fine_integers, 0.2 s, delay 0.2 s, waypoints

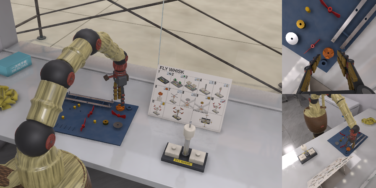R 776 33 71, 0 0 -100, 69 72 0, 63. Base. Camera -560 -587 1094, 78 29 -55, 37 -93 4
77627,3254,7063,11655,29120,-11,6341,0,0,0

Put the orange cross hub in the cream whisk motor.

77513,3039,7059,11579,29154,-38,6342,-3,-42,-1
